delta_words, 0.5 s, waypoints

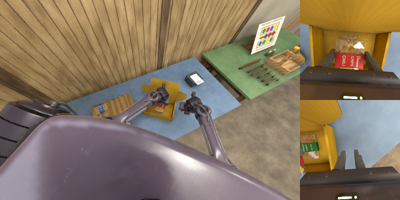R 257 753 320, 5 98 20, 96 0 -27, 22. L 85 759 386, 6 98 20, 96 0 -28, 77. Base. Camera 877, 0 88 48, 100 0 0

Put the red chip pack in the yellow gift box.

R down 1 L right 2 down 57 away 5 close 5 B500500500
